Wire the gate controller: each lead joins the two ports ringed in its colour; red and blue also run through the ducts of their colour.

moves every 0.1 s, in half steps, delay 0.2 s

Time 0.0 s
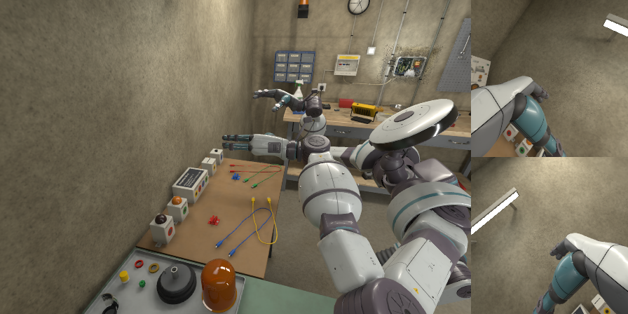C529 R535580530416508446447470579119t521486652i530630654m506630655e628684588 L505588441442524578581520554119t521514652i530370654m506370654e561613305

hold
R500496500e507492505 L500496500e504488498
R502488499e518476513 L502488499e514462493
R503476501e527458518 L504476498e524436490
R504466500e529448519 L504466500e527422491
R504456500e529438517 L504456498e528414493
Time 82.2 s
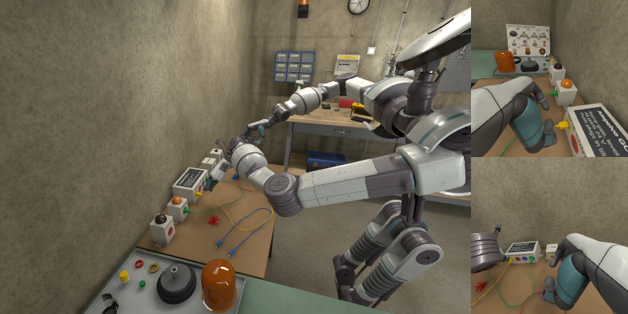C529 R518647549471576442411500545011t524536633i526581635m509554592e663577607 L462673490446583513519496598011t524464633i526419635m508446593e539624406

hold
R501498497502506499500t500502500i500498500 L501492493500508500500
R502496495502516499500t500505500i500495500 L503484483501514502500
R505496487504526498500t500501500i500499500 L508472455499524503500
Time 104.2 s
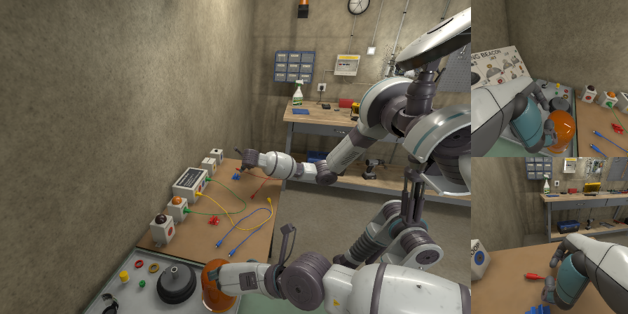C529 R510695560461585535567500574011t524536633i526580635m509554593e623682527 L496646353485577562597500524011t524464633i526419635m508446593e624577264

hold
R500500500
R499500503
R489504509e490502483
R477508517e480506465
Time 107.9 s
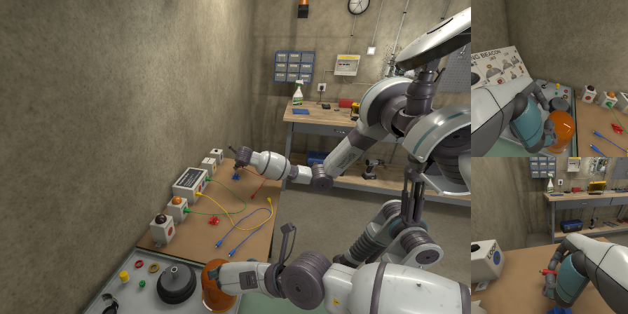C529 R499689560457585531563504577000t525542633i527570635m509554580e614682517 L496646353485577562597500524011t524464633i526419635m508446593e624577264

R470478404489486505500m500502499e482502460
R466488401491488504500e479502454
R464494402491488504500t501505498e480500452
R462498401491488504500e480498450
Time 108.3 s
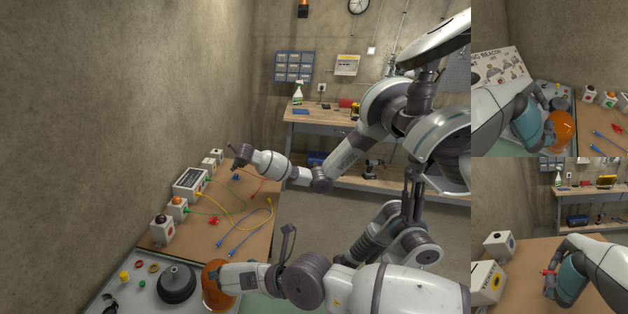C529 R493684540451585521556512582001t525542633i527570635m509556578e610682510 L496646353485577562597500524011t524464633i526419635m508446593e624577264

R461504404491488504500e480498450
R459510404491488504500e477496449
R454514407491488504500e478494451
R446512410491488504500e472490453
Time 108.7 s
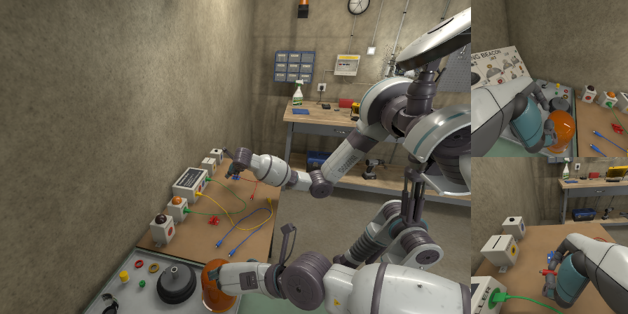C529 R486685522448585513549518585001t525542633i527570635m509556578e605682499 L496646353485577562597500524011t524464633i526419635m508446593e624577264

R442518416489486505500e471488456
R437524428487486506500t501506497i501494497e471486465
R431522445487486506500t501508496i501493496
R442520469490486502500t501509496i501492496
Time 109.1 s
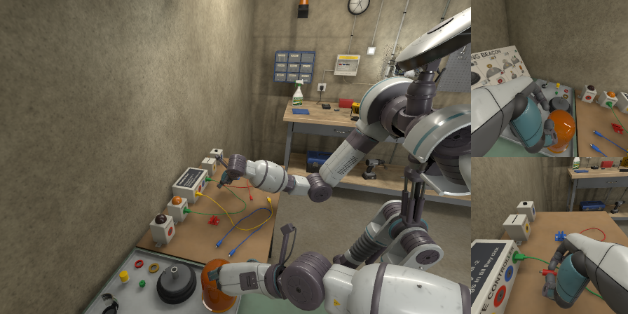C529 R474688505445583502541525588001t525542633i527570635m509556578e599679491 L496646353485577562597500524011t524464633i526419635m508446593e624577264

R458518490492490501500t501510496i502491495
R477510502495494502500t501511495i502490495
Ri502489494
Ri502490495
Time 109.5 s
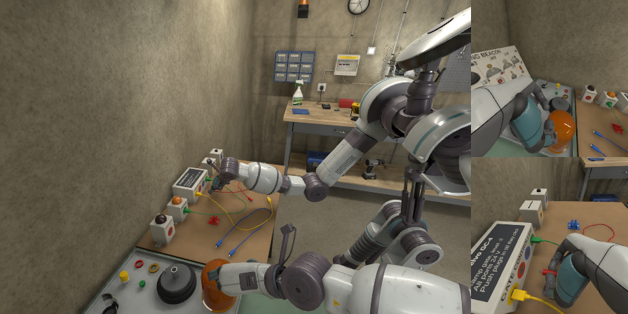C529 R464692500444582493534530589000t525542633i527570635m509556578e594676489 L496646353485577562597500524011t524464633i526419635m508446593e624577264

Rt501507497i501493497
R500500500t501506498i501495498
hold
R497500499
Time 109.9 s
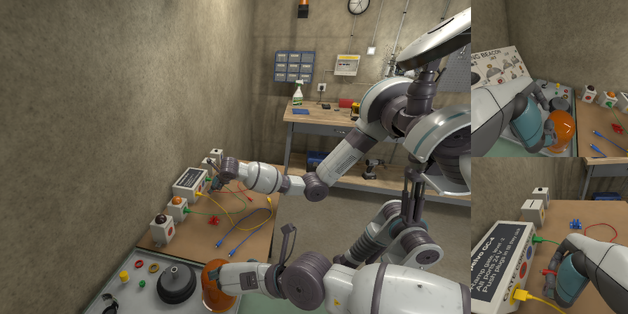C529 R464691500443582493534531589000t525542633i527570635m509556578e595676489 L496646353485577562597500524011t524464633i526419635m508446593e624577264

R486498502499500498500e483490521
R474496505498500496500e466478535
R467494509499498494500i501494497e460472529
R468496508499498494500e464474512
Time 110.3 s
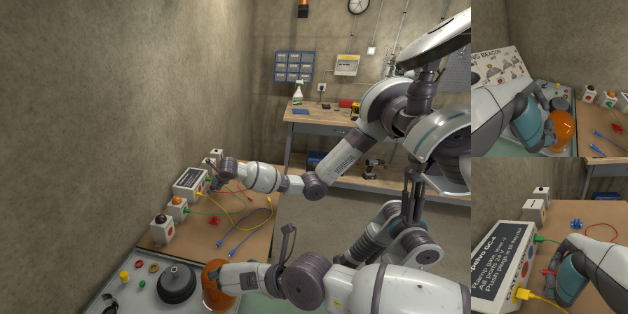C529 R462691500444583493534531589000t525542633i527570635m509556578e591674492 L496646353485577562597500524011t524464633i526419635m508446593e624577264

R476498504
R482500504
R486500504
R486498504
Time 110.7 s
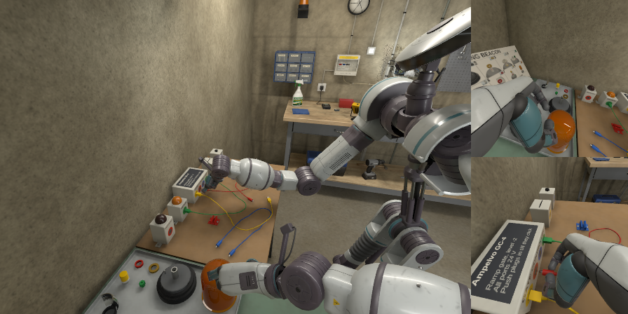C529 R456691502447584492534530589000t525542633i527570635m509556578e586670494 L496646353485577562597500524011t524464633i526419635m508446593e624577264

R488500503
R490502502
Rt501507497i501493497
R495500502t502509496i501492496
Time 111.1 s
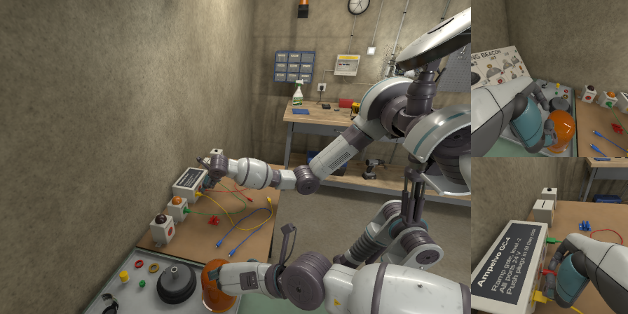C529 R454691502447584492534530589000t525542633i527570635m509556578e584669494 L496646353485577562597500524011t524464633i526419635m508446593e624577264

Rt503510496i502491496
Rt503511495i502490495
Rt503515493i503486493m500500501
R491500504t504523488i504479487m500499501
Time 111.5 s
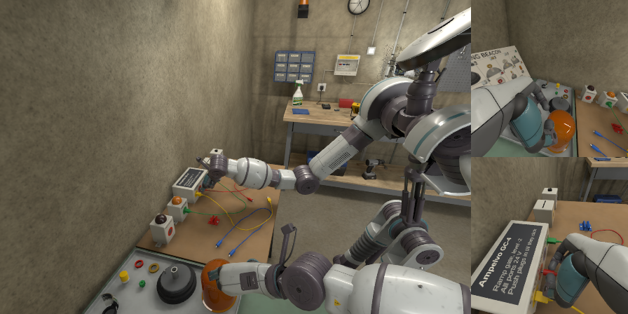C529 R454690502446584492534530589000t525543633i527570635m509556578e584669494 L496646353485577562597500524011t524464633i526419635m508446593e624577264

R485500505t505526485i505476484
R481498506t506527484i504475482
R479500507m500500499
hold
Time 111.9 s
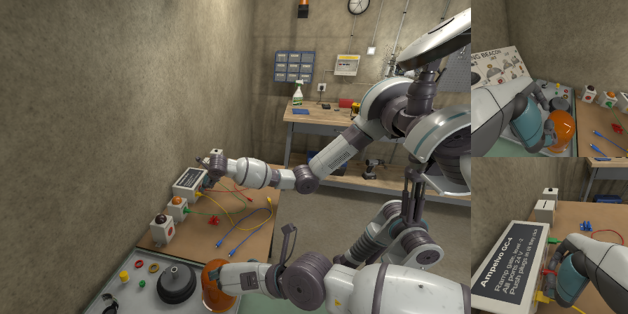C529 R452690503447584492534530589000t524544633i527570636m509555579e583668494 L496646352485577562597500524011t524464633i526419635m508446593e624577264

R487502506t505526485
hold
hold
R493502503
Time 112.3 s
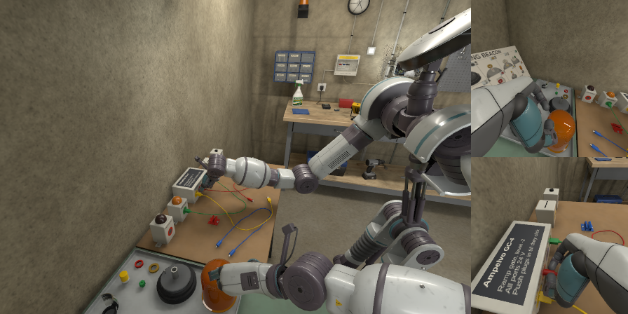C529 R452690503446584492534530589000t523544633i527570636m509555578e582667494 L496646353485577562597500524011t524464633i526419635m508446593e624577264

R497502503t504520489i505480487
Rt501507497i501493497
R497502503t500499500i500501500
hold
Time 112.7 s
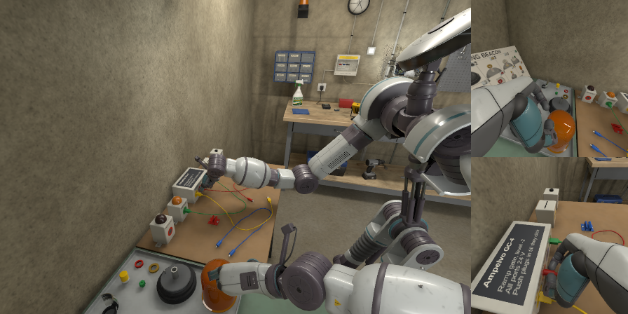C529 R452690503446584492534530589000t523543633i527570636m509555578e583668494 L496646353485577562597500524011t524464633i526419635m508446593e624577264

Rt500499500
R498504501i500501500
Rt501497500i500503500
Rt501495500i499508500m500499504
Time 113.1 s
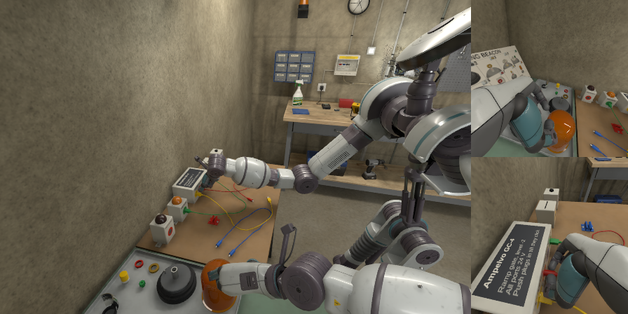C529 R452690503446584492534530589001t522541633i527571636m509555578e582668494 L496646353485577562597500524011t524464633i526419635m508446593e624577264

Rt501495500m500500507
Ri499503499m500500507
R500496500t501500500m500500508
R505484498t500502501i500499500m499500507
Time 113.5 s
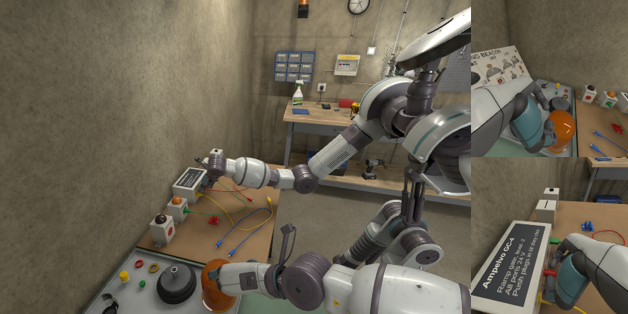C529 R452691503447584492534530589010t524536633i526578636m509555585e582668494 L496646353485577562597500524011t524464633i526419635m508446593e624577264

R514468496t500499500i499503500m499500506
R525456493i500503500
R537450490e511508506
R546444486i500501500e516512506
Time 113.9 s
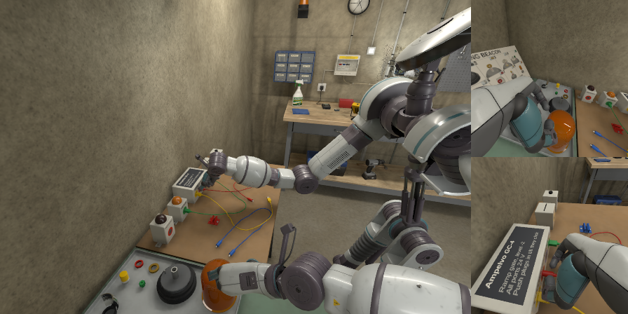C529 R455685502446584492534530589011t524536633i526580635m508555592e583668493 L496646353485577562597500524011t524464633i526419635m508446593e624577264

R551440486e514512502
R544452487499500498500e513510499
R531464490e506504499
R515482495e503502501
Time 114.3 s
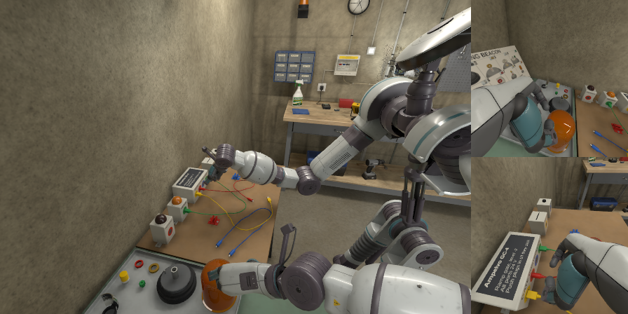C529 R464674500446584492534530589012t524536633i526581635m508555593e587671494 L496646353485577562597500524011t524464633i526419635m508446593e624577264

hold
hold
hold
hold
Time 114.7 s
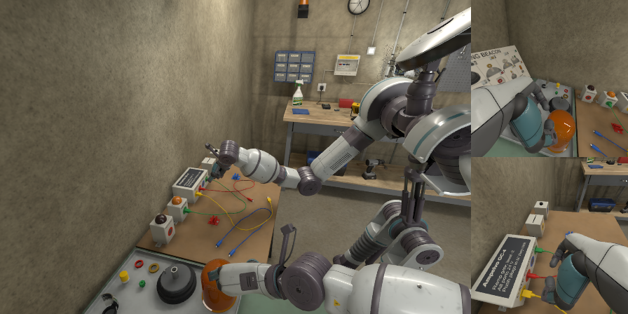C529 R466672499447584492534530589012t524536633i526581635m508555593e587671494 L496646353485577562597500524011t524464633i526419635m508446593e624577264

hold
R502500499500494500500
R503500501502486499500
R503500503503474501500
R504500505503466501500
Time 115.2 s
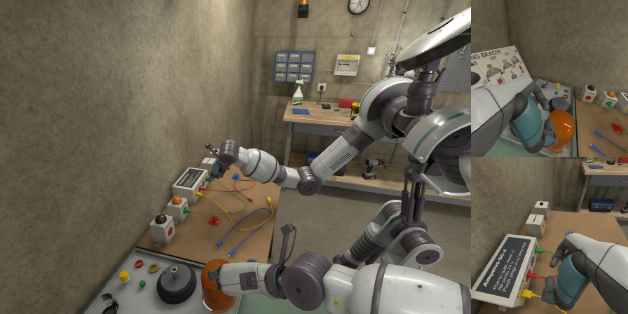C529 R466672499447584490530530591012t524536633i526581635m508555593e588672495 L496646353485577562597500524011t524464633i526419635m508446593e624577264

R507502506504462500500
R507500506504462500500
R511502504503460501500e529508564
R511500504503460501500e530498590
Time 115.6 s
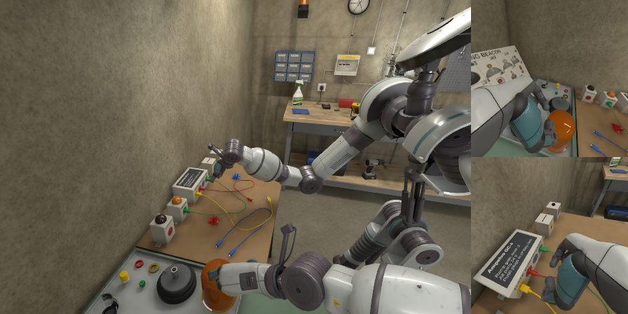C529 R468672499450585481510527596012t524536633i526581635m508555593e593674503 L496646353485577562597500524011t524464633i526419635m508446593e624577264

R514500507503460503500e531496589
R517502508503460503500e536500569
R520506506501460502500e538506555
R520504504501460502500e537504553
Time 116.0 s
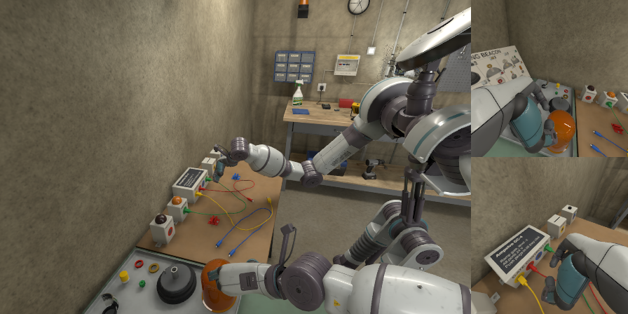C529 R470672500456585471483523596012t524536633i526581635m508555593e599674519 L496646353485577562597500524011t524464633i526419635m508446593e624577264

R520502504502460504500e537500553
R522506505502460504500
R523504507502460504500
R525506506502462504500
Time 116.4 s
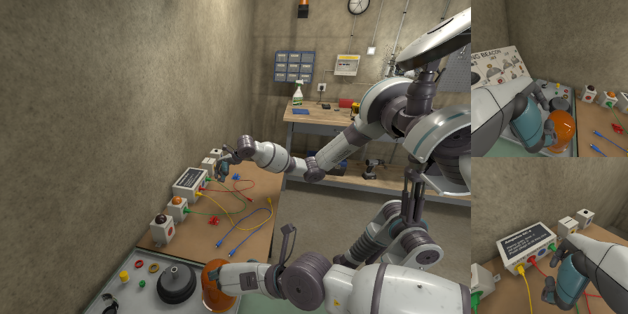C529 R475673500465586462457521588012t524536633i526581635m508555593e606674530 L496646353485577562597500524011t524464633i526419635m508446593e624577264

R524506505502462504500
R526508504502460504500
R525508506502460504500
R527508506500460504500e536484556
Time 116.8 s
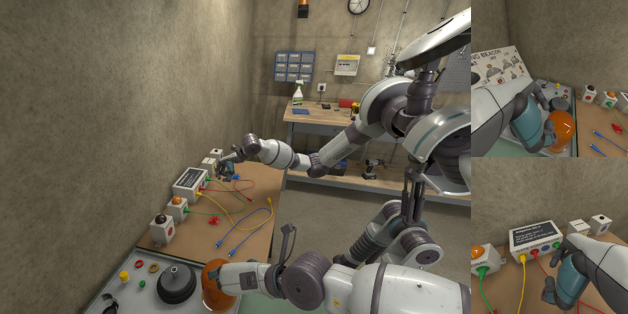C529 R481675501475586455431517571012t524536633i526581635m508555593e614673539 L496646353485577562597500524011t524464633i526419635m508446593e624577264

R526508504500460504500
R527512506500460504500
R524512505498460505500
R524512505498462505500
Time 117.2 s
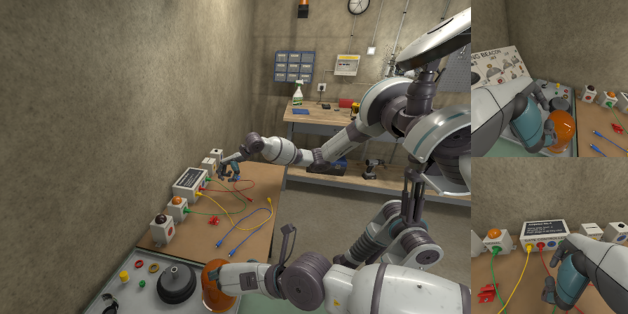C529 R486676501485586451416514552012t524536633i526581635m508555593e621670550 L496646353485577562597500524011t524464633i526419635m508446593e624577264

R526512504500462504500
R525514502499460503500
R523514503497460503500
R521516504497460503500
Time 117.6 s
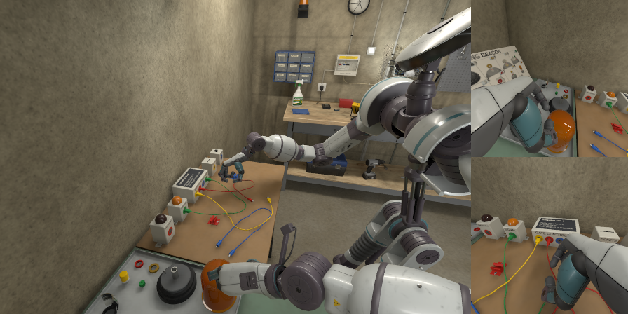C529 R492679502495586449404511527012t524536633i526581635m508555593e625666558 L496646353485577562597500524011t524464633i526419635m508446593e624577264

R522516501498460505500
R520516500498460505500
R520518500497462503500
R518520501497462503500
